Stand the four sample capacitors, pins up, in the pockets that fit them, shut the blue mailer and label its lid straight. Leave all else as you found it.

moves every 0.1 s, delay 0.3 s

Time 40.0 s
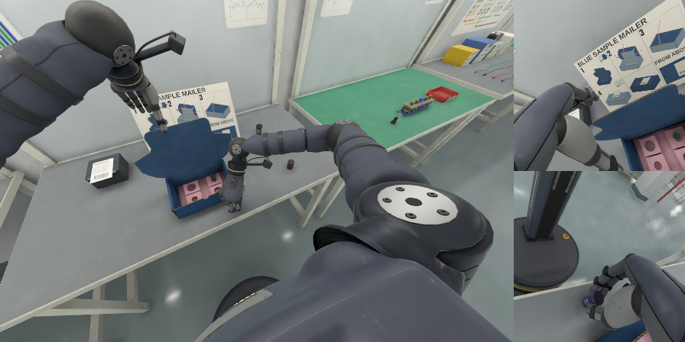C552 R484650327500600500471500404014t515530624i524560626m506560626r490540562l479539556e563582342 L437569349500600500555500416096t515512623i521394624m504394625r487393622l472396602e401546269

R473464499498510501500r500501497l500500498
R466465500498512501500l500501498
R462468502498513501500r500501498l500501498
R459474506499514500500
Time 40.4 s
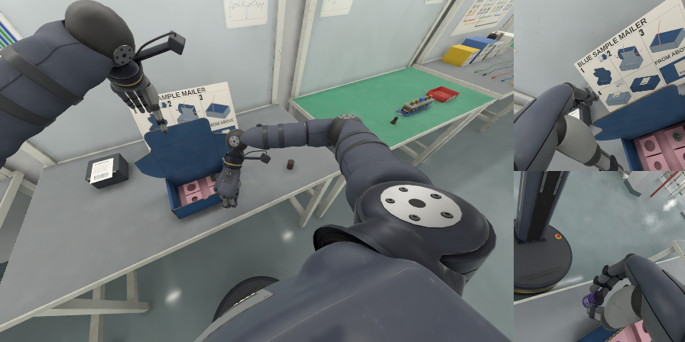C552 R480640327499600499463499407014t515531624i524560625m506560625r490540559l479540554e563578343 L437569349500600500555500416096t515512623i521394624m504394625r487393622l472396602e401546269

R457480509500515500500
R456492512501515500500r500501499l500501499
R456504513502515500500t502515496i498493498e468500500
R460515512502512499500t502516495i498492498m499492497r500501499e468502498
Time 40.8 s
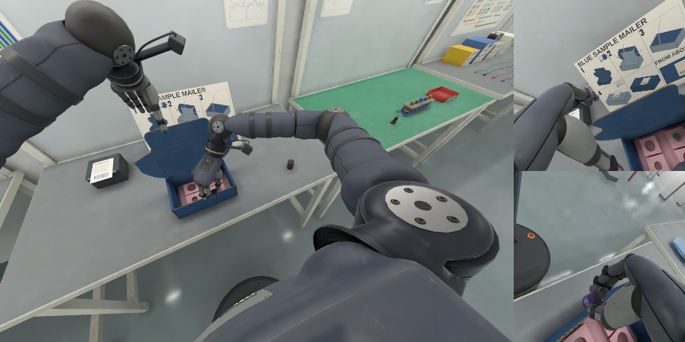C552 R463628328499600497446497416014t515531624i524560625m507560626r490541557l478541552e554575345 L437569349500600500555500416096t515512623i521394624m504394625r487393622l472396602e401546269

R466522510502509499500t502518494i498491497m499491496r499501499e471506496
R477523507502506500500e479510495
R487520504501504500500e488508496
R495512502
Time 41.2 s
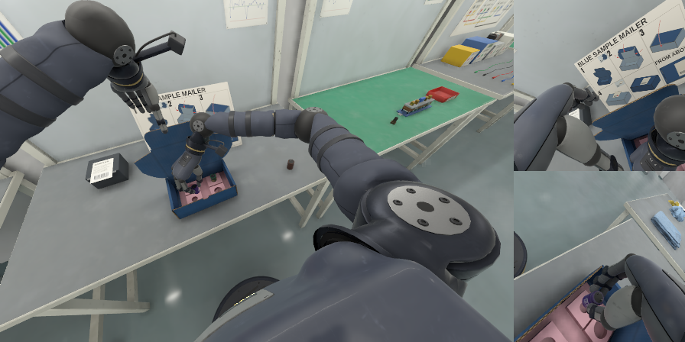C552 R446630334500600499431499428014t515531624i524560626m506560626r490542556l478542551e540575346 L437569349500600500555500416096t515512623i521394624m504394625r487393622l472396602e401546269

Rt501512496i499494498m500494497
hold
hold
R500510499
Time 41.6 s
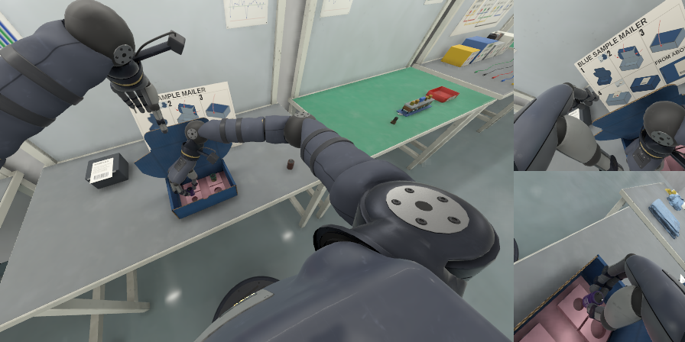C552 R441637335500600499427500431014t515531624i524560625m506560626r490543556l478542551e533577344 L437569349500600500555500416096t515512623i521394624m504394625r487393622l472396602e401546269

R500520498
R501522498
R500516500
R500512500
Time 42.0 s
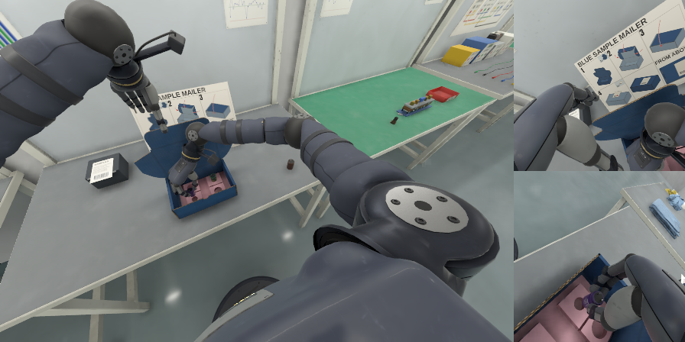C552 R441640335500600500427500431014t515530624i524560625m507560625r490543556l478542551e533578344 L437569349500600500555500416096t515512623i521394624m504394625r487393622l472396602e401546269

R500509500
R500508499
R500507499
R500504500
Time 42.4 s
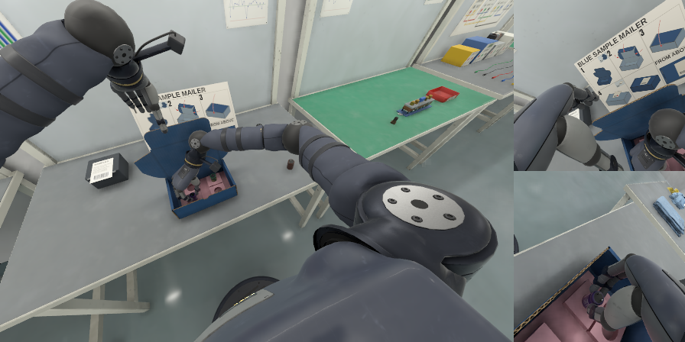C552 R441646335500600500427500431014t515530624i524560625m507560625r490543556l478542551e532582342 L437569349500600500555500416096t515512623i521394624m504394625r487393622l472396602e401546269

hold
R500500500
hold
Rt501510498i499496499m500496499
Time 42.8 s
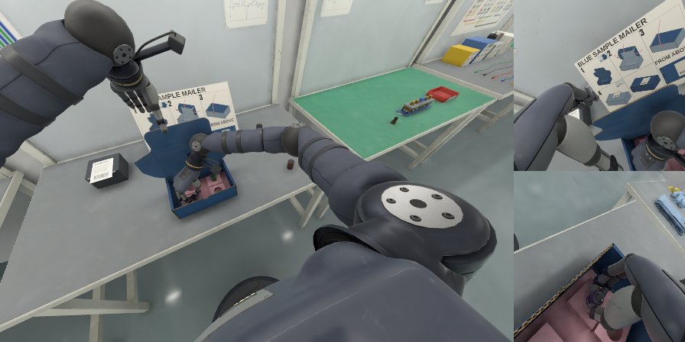C552 R441649335500600500427500431014t515530624i524560625m507560625r490543556l478542551e532584342 L437569349500600500555500416096t515512623i521394624m504394625r487393622l472396602e401546269

Rt500503500i500498500m500498500
R500499500t500499500i500501500m500501500
R500499500t500498500i500502500m500502500
R500496500t500497499i500504499m500503499
R500484500t500496500i500504500m500504500
R502471501t500489500i500513500m500513500r500500503l501498504e506485506
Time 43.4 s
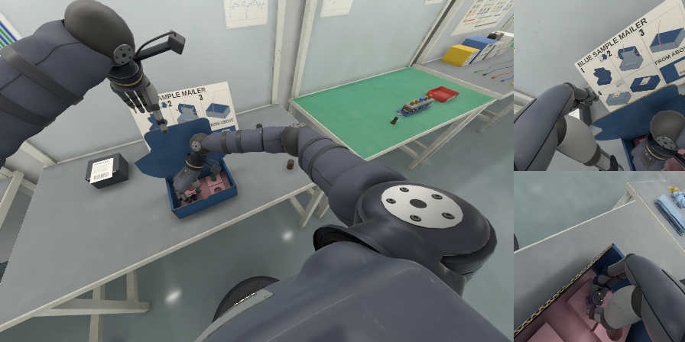C552 R441648335500600500427500431016t515529625i525560626m507561626r490543556l478542551e532584342 L437569349500600500555500416096t515512623i521394624m504394625r487393622l472396602e401546269

R513467505t500484500i500519500m500519500r500499503l500499503e516480509
R526470510t500488500i499515500r500498507l501498506
R538478514500500500500r500499503l500499503
R545486518r500500502l500500503
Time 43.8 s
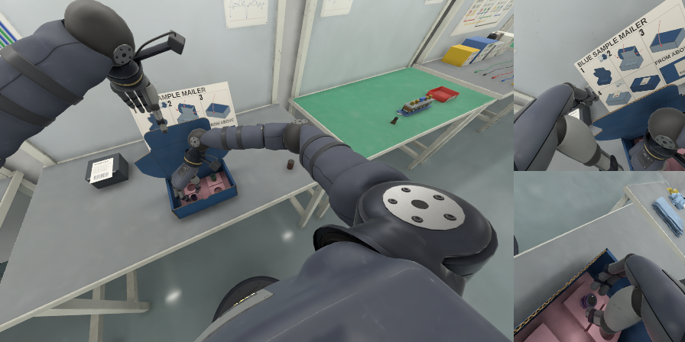C552 R441642335500600500427500431028t515524624i524567626m507567626r490542556l478541552e533581343 L437569349500600500555500416096t515512623i521394624m504394625r487393622l472396602e401546269

R549492520i500501500r500500502l500500502
R549494520500500499500l501499502e544491498
R548496520r500500502l501500502e541490496
R548497520r500500502l501500501e539492494
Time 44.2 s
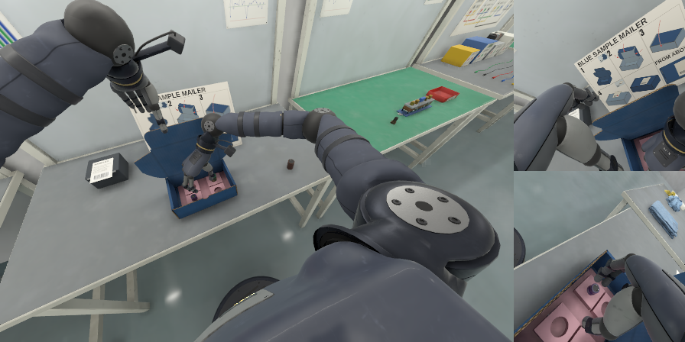C552 R455632341500600501427500431055t515512624i524582626m507582625r490541562l478539557e548575346 L437569349500600500555500416096t515512623i521394624m504394625r487393622l472396602e401546269

R549499520500500500500e538494492
R549500521
R548502522r500499501
R547504522
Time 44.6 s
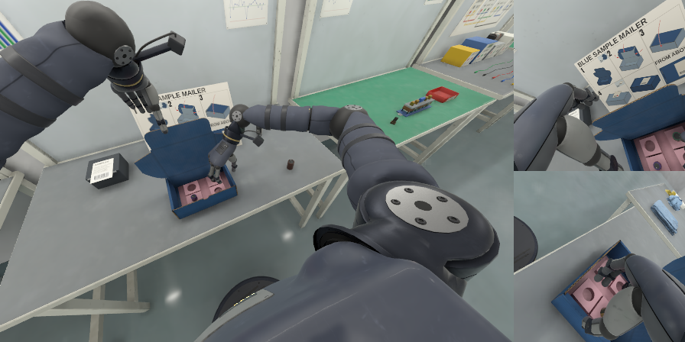C552 R476631349500600501427501431056t515511624i524582625m507582625r490541564l479539559e566572344 L437570349500600500555500416096t515512623i521394624m504394625r487393622l472396602e401546269

R547506523
R547506523
R547507524e519493491
R546506524499500499500
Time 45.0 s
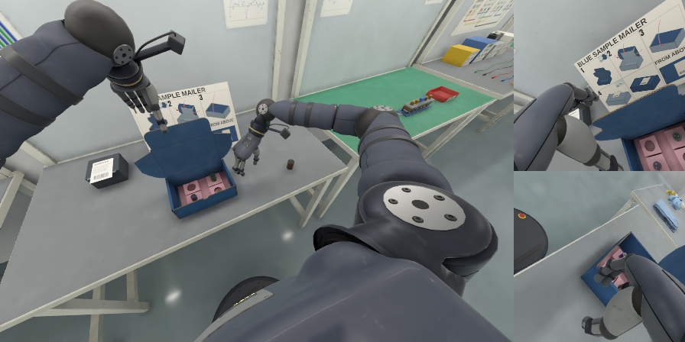C552 R497631358499600501427500431056t515511624i524582625m507582625r490540566l479539559e580570339 L437569349500600500555500416096t515512623i521394624m504394625r487393622l472396602e401546269

R546503524
R546502524
R545501523500500500500
R541501520
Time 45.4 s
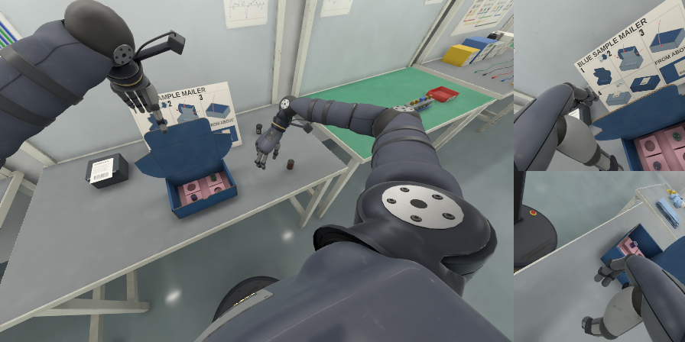C552 R517634368500600500427500431056t515511624i524582625m507582625r490540566l479539559e588568335 L437569349500600500555500416096t515512623i521394624m504394625r487393622l472396602e401546269

R532502515
R522504510
R511504505500499499500
hold
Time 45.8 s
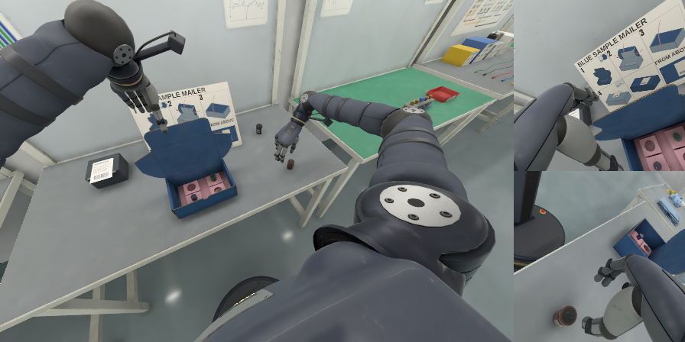C552 R536634377499600500427499431056t515511624i524582625m507582625r490540566l479539559e592568333 L437569349500600500555500416096t515512623i521394624m504394625r487393622l472396602e401546269

hold
hold
R499510497t500509500i500492500m500492500
R498521494t500512500i500488500m500488500
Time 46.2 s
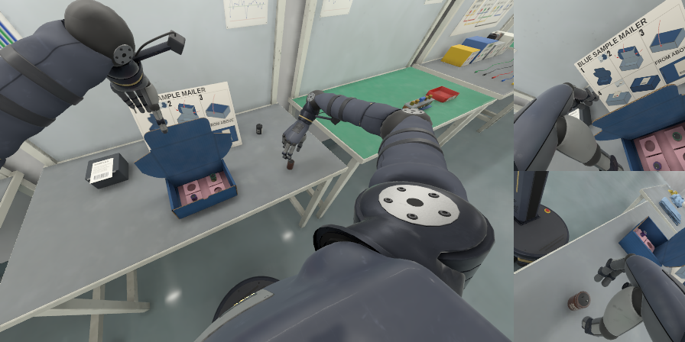C552 R542636380500600500428500431056t515511624i524582625m507582625r490540566l479539559e591568333 L437569349500600500555500416096t515512623i521394624m504394625r487393622l472396602e401546269

R499525495t500512500i500488500m500488500
R500522497t500510500i500488500m500488500e496503502
R501517499t500508500i500494500m500495500e496503502
R500512500t500503500i500495500m500495500
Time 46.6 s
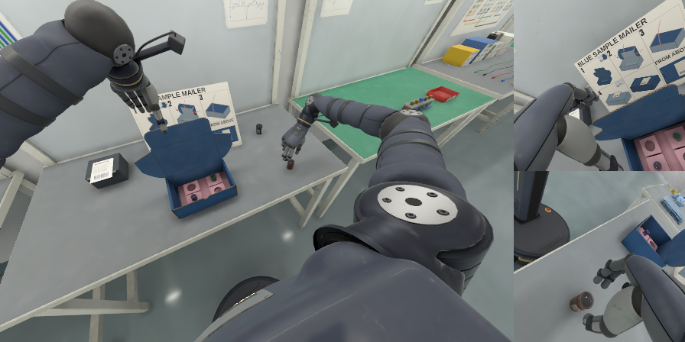C552 R542640379500600500428500431042t515518624i524575626m507575625r490540566l479539559e591570333 L437569349500600500555500416096t515512623i521394624m504394625r487393622l472396602e401546269

Rt500502499i500498499m499498499
Rt501509497i499495498m499495498r500501498l500500498
R501501500t501516495i499493498m499493497r500500497
Ri499493498m500493497r500500497l501500497
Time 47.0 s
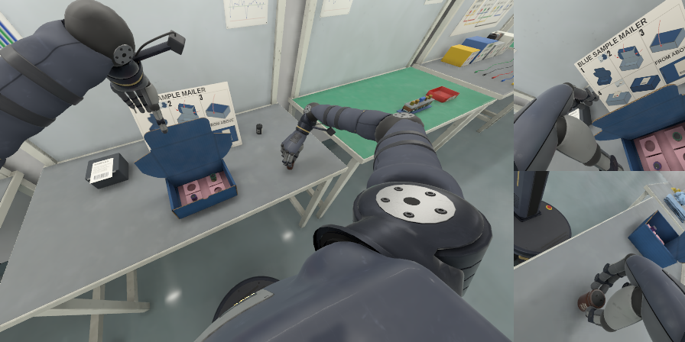C552 R542647378500600500428500431025t515526625i524566626m507567626r490540566l479539559e590572334 L437569349500600500555500416096t515512623i521394624m504394625r487393622l472396602e401546269

Rt501511498i499495499m500494499r500500497
Ri499494499r500500497l501501498
R497494498m500494498r500500497l501501498
R493484495t501512497r500500497l500500498
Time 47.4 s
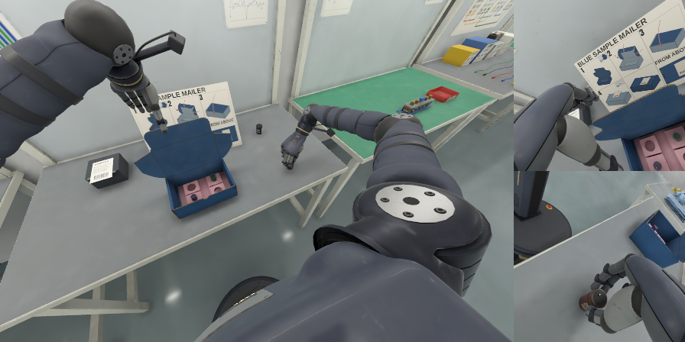C552 R542648378500600500428500431023t515527624i524564625m506566625r490540563l479539557e590572333 L437569349500600500555500416096t515512623i521394624m504394625r487393622l472396602e401546269

R482478490t500511497i499495498l500500498
R469480483r500501497l500500498
R459483479l500501498
R455485477
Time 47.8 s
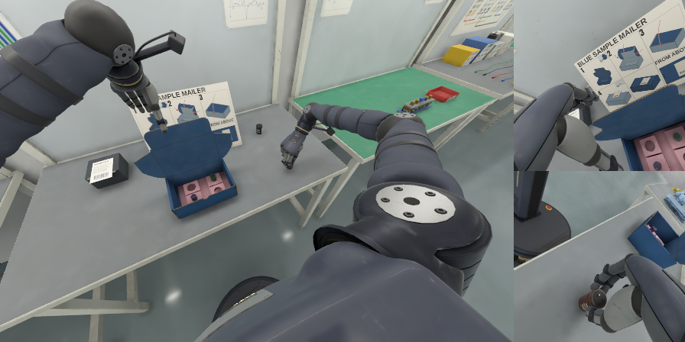C552 R541645377500600500428500431023t515527624i524564626m506565625r490540560l479540554e591571333 L437569349500600500555500416096t515512623i521394624m504394625r487393622l472396602e401546269

R454485478500500501500e491498506
R454484480r500501499l500501499e488496508
R455484481500499501500
R454484482
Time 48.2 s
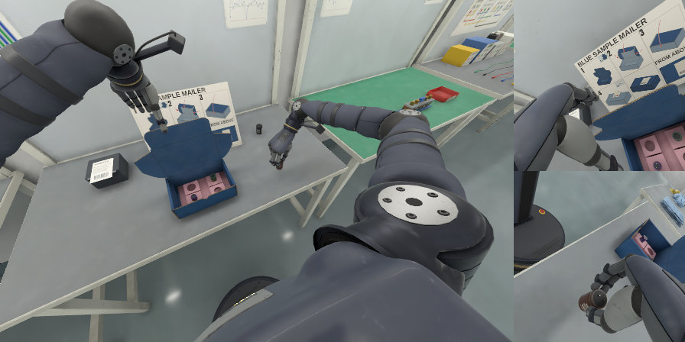C552 R525638369500600500428500431023t515527624i524564625m506565625r490541557l478541552e591569334 L437569349500600500555500416096t515512623i521394624m504394625r487393622l472396602e401546269

R454483483r499502499
R453483484500500501500
R453484485
R452486485e468499512
